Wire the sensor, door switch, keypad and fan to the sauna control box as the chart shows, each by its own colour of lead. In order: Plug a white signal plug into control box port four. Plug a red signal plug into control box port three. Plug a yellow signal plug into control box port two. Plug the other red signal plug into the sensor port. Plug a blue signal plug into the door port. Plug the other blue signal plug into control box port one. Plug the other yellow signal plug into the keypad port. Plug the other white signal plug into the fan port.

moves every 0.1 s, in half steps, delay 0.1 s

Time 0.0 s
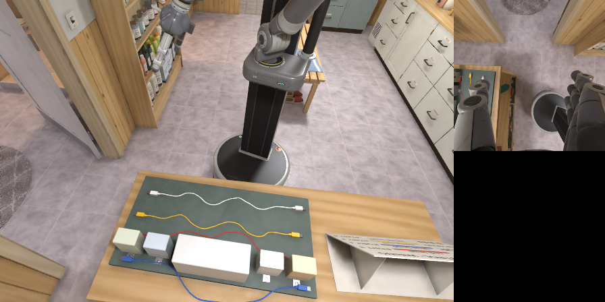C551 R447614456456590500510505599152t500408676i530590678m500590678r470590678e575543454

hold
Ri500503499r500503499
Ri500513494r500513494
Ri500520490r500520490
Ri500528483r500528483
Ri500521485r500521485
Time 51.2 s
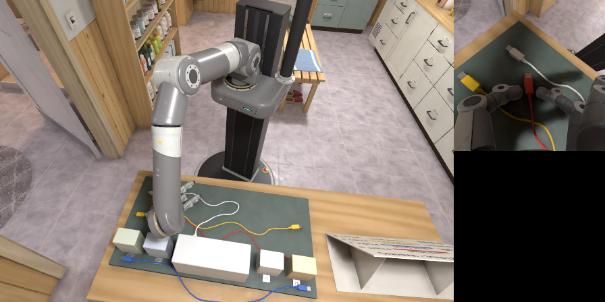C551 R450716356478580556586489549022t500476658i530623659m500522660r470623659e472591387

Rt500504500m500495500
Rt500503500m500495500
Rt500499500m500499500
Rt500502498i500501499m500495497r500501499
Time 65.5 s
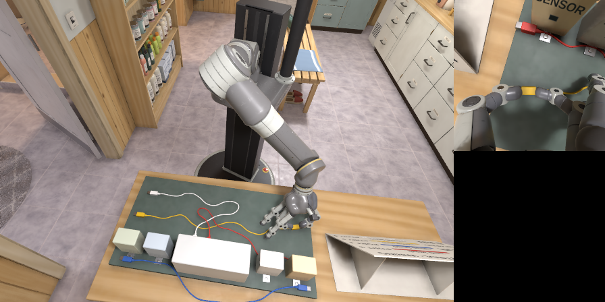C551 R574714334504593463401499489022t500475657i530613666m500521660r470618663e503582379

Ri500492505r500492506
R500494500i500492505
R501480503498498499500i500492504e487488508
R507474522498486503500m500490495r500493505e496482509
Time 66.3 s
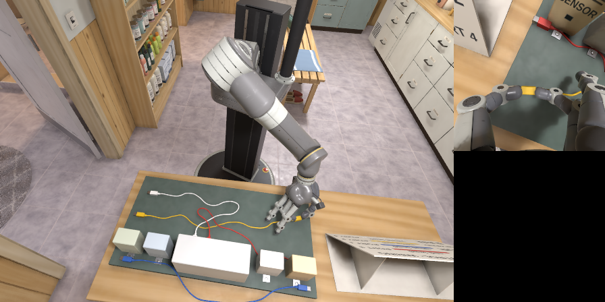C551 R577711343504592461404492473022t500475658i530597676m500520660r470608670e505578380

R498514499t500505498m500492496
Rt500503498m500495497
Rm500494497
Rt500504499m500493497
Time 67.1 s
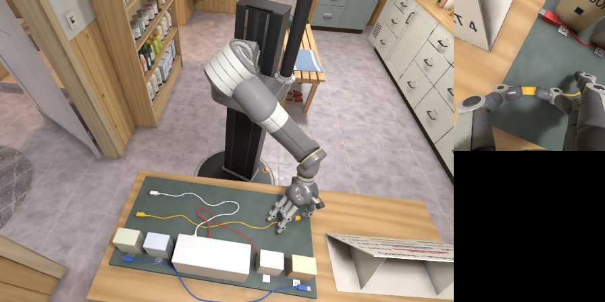C551 R578714343503592462405491471022t500475657i530595677m500521660r470607671e506580379

Rt500496500m500504500
hold
Rt500496501
hold
Rt500497501
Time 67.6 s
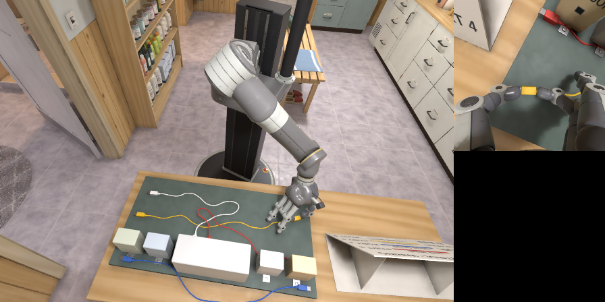C551 R578714343503592462405491471029t500472657i530595677m500524660r470607671e506580379

hold
R500502500
R500504500
R498500499t500498502
R498494499
R499480502497494501500
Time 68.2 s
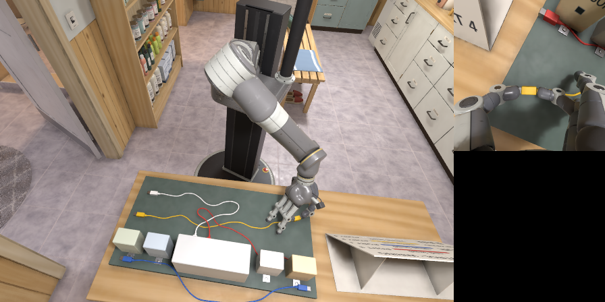C551 R578714343503592462405491471031t500470657i530595677m500525660r470607671e506580379

R499462502496484499500
R494458501491468499500t500502500i500514493m500501500r500508494
R492472502487452498500t500503499i500519490r500507495e443490519
R491488503482442498500i500517490r500513490e424510516
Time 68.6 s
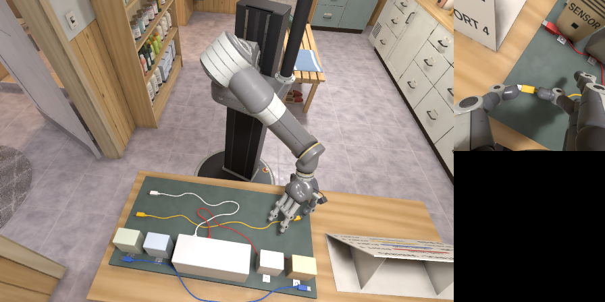C551 R577707343509591459409490459032t500469659i530598675m500525660r470608670e502575382

R491496503482438495500i500512491e414522516
R492498502483436493500i500509493r500508494e409526520
R490500500482434490500i500510492r500505496
R489502502483434489500i500507494r500505496
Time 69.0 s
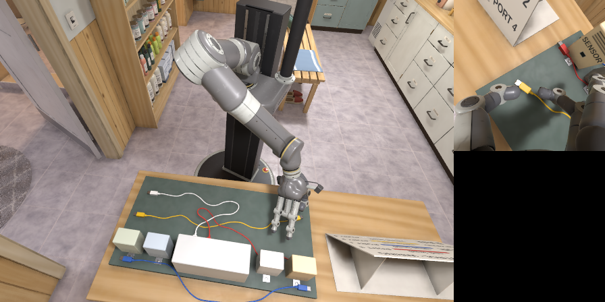C551 R576705344530585456437484424031t500472658i530617663m500526660r470618663e485577386

R488502499485436487500i500504496r500505495
R491502499487440487500r500504496
R491504499489444488500i500504496r500504496
R492502497489448488500i500505496r500503497
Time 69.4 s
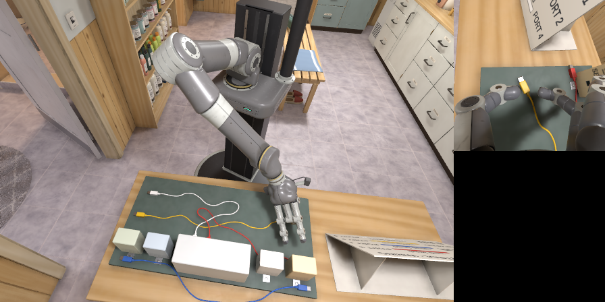C551 R574706344555577468477477405031t500472658i530621661m500526660r470620661e472582391

R492502497492452487500
R491502499495460489500
R494502498497470491500i500501499r500503497
R498502499499484494500r500503497
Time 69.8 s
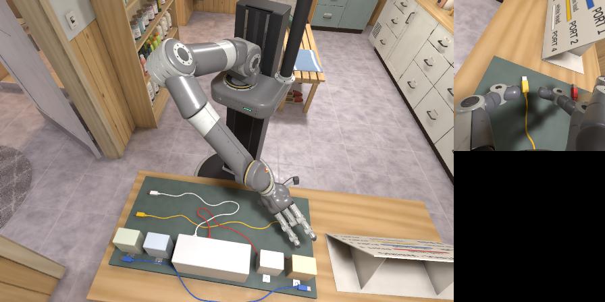C551 R573706344570570485510471405031t500472658i530625657m500526660r470619662e468586392

R498500499499494497500r500503497
Rr500507494
hold
Rr500508493
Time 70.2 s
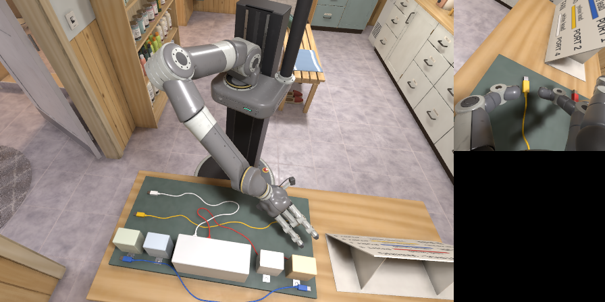C551 R573706344573568490516469406031t500472658i530625657m500526660r470618663e467588392

R501504498503502502500m500498499r500503497
R504506498507502507500t500503499i500498502m500495498r500499501
R508512496514504512500t500501500i500499500m500499500r500499500
R510522492521508519500t500503499i500498501m500496499r500498502
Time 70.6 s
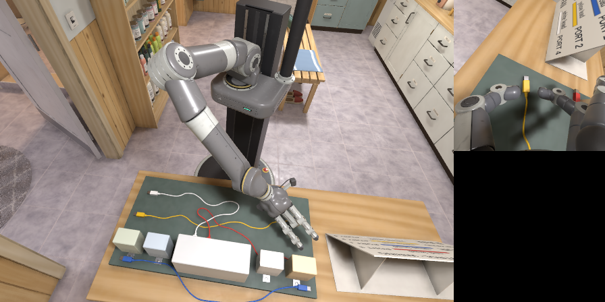C551 R573707344571570491516472405028t500472658i530625657m500524660r470624657e470586390

R511528491522510520500t500502501i500501499m500500501r500500499
R508530491516508516500t500501500i500503497m500497500r500502498
R502530497510504510500t500501501i500505495m500501501r500503497
R498526499504500505500t500501500i500505496r500503497
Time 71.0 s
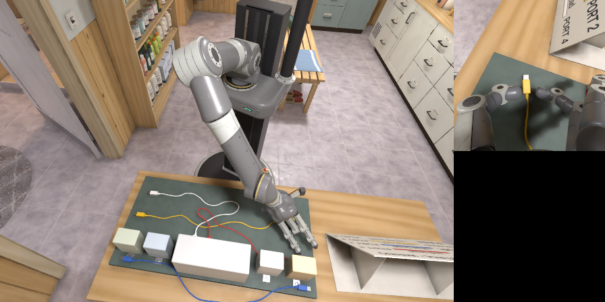C551 R575713342562579498512488401024t500474658i530621661m500522660r470621661e487580384

R499518502i500503497
Rr500500499
Ri500505496
Ri500505496r500501499
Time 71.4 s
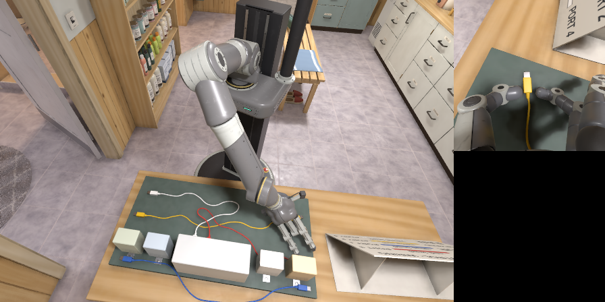C551 R575716342560580499512490401024t500475658i530620661m500522660r470621660e490581382

Rr500505496
Rt500505500m500495500
hold
Rm500495500r500502498
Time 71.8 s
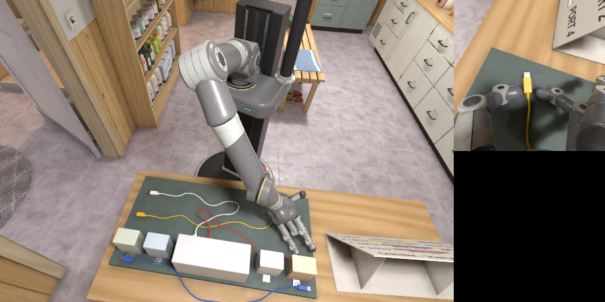C551 R575716343560580499512490401022t500476657i530624658m500522660r470623659e490581382

Rt500503501m500495500
Rt500503501m500495500
Rt500503500m500495500
Rt500501499m500498498
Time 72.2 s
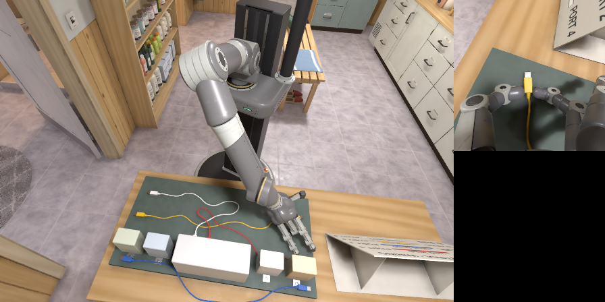C551 R575716343560580500513490401013t500479658i530624657m500516661r470623658e490581382

Rt500503497i500497503m500493495r500498501
Rt500506496i500493506m500489493r500494505
R501504498t500507496i500493506r500491507
Rt500508497i500492506m500489495r500490508
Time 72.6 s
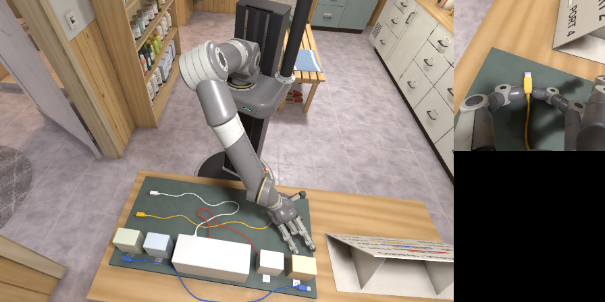C551 R575716342560580499512490401011t500479657i530622660m500514659r470621660e490581382

Ri500492506r500490507
Ri500492506r500491507
Ri500492505r500491507
Ri500493505
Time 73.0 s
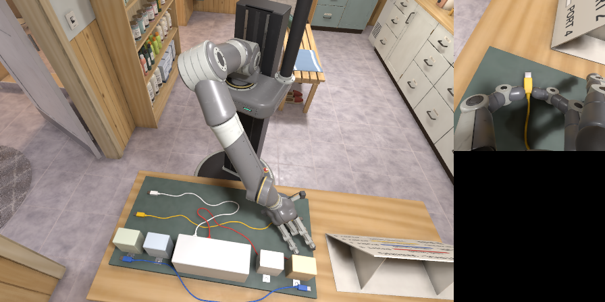C551 R575716341560580497512488401010t500480657i530612667m500514659r470617664e489581383

R503498507t500510495i500495503m500484491
R503482507i500496502m500483490
R499452504506502499500t500512494i500499500m500482490
R492418502503508499500i500498501r500496503
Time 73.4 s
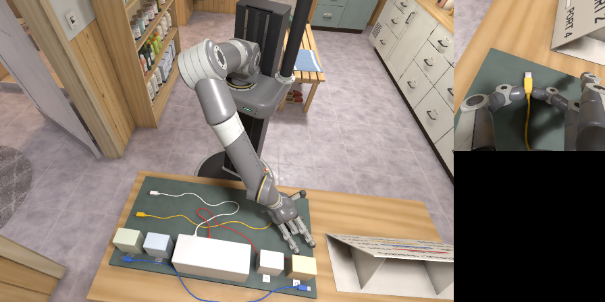C551 R575714342560580498512489401010t500481657i530604672m500514659r470612667e490580383

R474404502504520505500t500510495i500496502m500484492
R453410504505536513500i500495503m500485493e512394571
R436420505506550519500m500483492e521394582
R421436502503562521500t500511494i500497501m500482490e541396586
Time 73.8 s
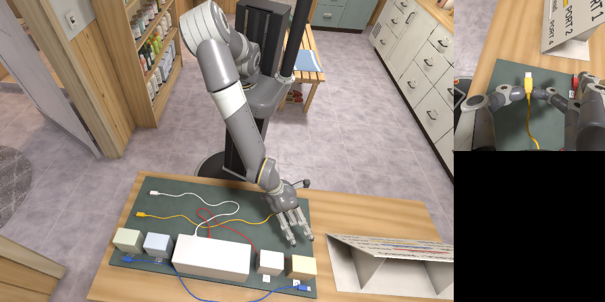C551 R569696342555583491496491400010t500481657i530601674m500514660r470608670e491560395

R412454498499570519500i500499500e561410581
R408470493496574517500t500512494i500499500e560432568
R404484488494576513500i500497501
R404498485490578508500
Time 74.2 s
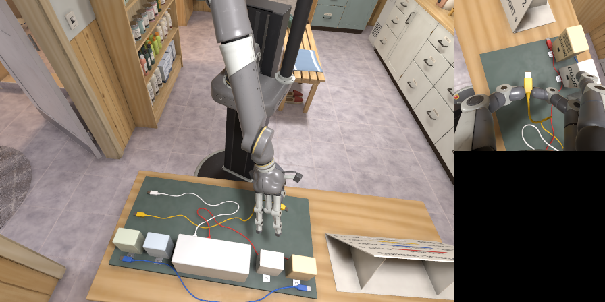C551 R550685342532589468449488415009t500481658i530598675m500513660r470608670e501541412

R405510483488578504500
R404522481487580501500
R401538478487580498500
R404560473486580495500
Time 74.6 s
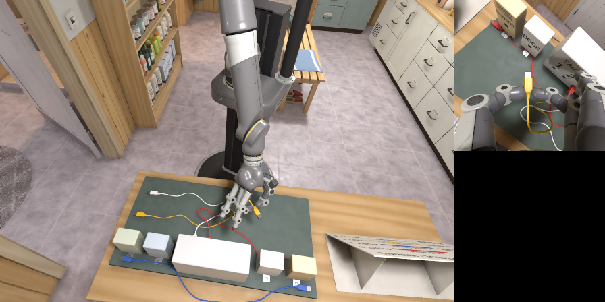C551 R532685338509587451414482452009t500481658i530595676m500514660r470608670e505539414

R410578465487576491500
R432582458488560489500e450588420
R454572454490540490500e453584434
R476552461492518494500e473562455
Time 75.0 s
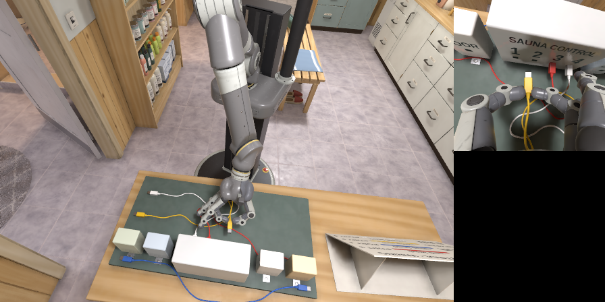C551 R510700330483582446402488513009t500481658i530595676m500514660r470608670e496553400

R492534473496504499500e490538472
R499516487e499520484
Rt500510495i500499500m500484492r500499500e499508494
Rt500506496i500498501m500490495
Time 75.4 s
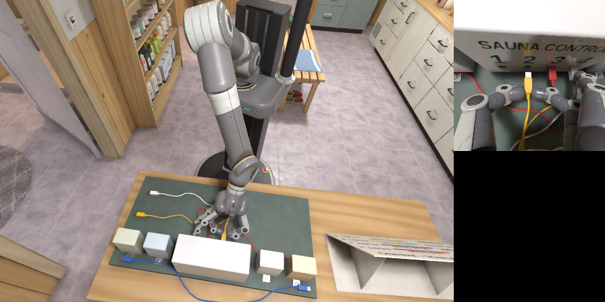C551 R506708324480581444403491521009t500481658i530595676m500514660r470608670e493562393

Rt500505497m500492496r500499501
Rr500495503
R501500498i500501500r500495503
R500498490r500498501
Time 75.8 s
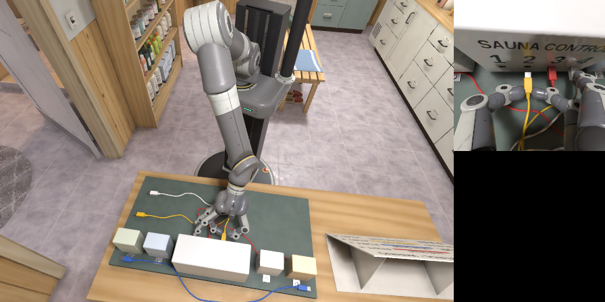C551 R506708324480580444403491521010t500480658i530593677m500514660r470606671e493563393

R499498484498500499500m500490495r500499500
R499498484t500506497m500489494r500499500
R498498489t500508496m500487493r500497501
R498498492500498500500t500509496m500486492r500496502
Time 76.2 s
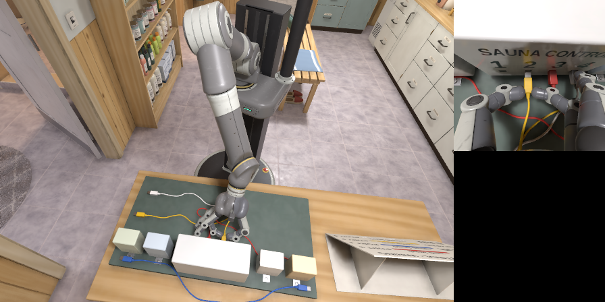C551 R506708321480580444403492522010t500480658i530595677m500514660r470602673e493563392

R498498492t500510495m500484491r500495502
R497498491500500500500t500511494m500482490
R495500489t500512494m500481489r500496502
R497500491499500502500
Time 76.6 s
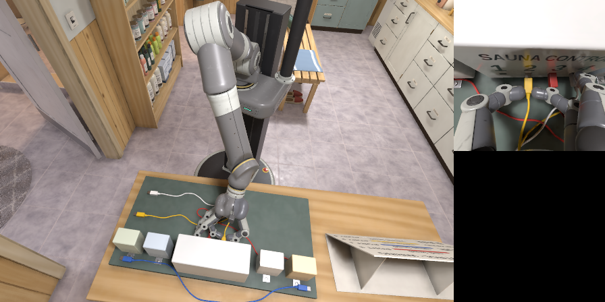C551 R506708320481580444403492522009t500481658i530595677m500514660r470597675e493563392

R497500491
R497500491500500500500
hold
hold
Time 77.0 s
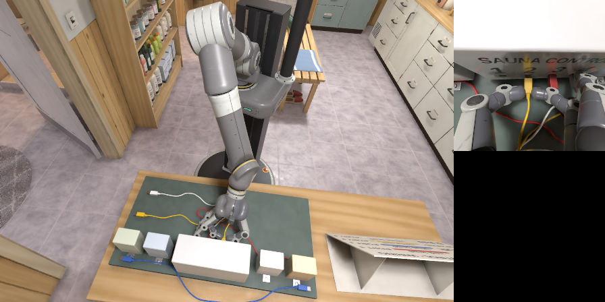C551 R506707319480580444403491523009t500481658i530595677m500513660r470596676e494563392

hold
Rr500499500
R499500497t500510495i500503498m500483491r500503498
R501500498t500506497i500508496m500492495r500515492
Rt500501500i500517490m500502500r500521487
Rt500499500i500521487m500504500r500523484
Ri500518487m500504500r500519486
